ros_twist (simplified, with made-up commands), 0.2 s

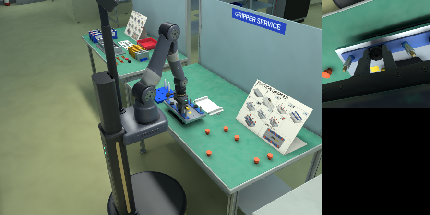R 331 47 90, 0 0 -100, -3 100 0, 27. Base. Camera -480 -1324 1140, 37 76 -54, 88 -47 -5

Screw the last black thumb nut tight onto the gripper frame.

twist: {linear: {x: 0.000, y: 0.000, z: 0.000}, angular: {x: 0.00, y: 0.00, z: -2.10}}
gripper: {position: 0.000}
cmd_vel: {linear: {x: 0.000, y: 0.000}, angular: {z: 0.00}}
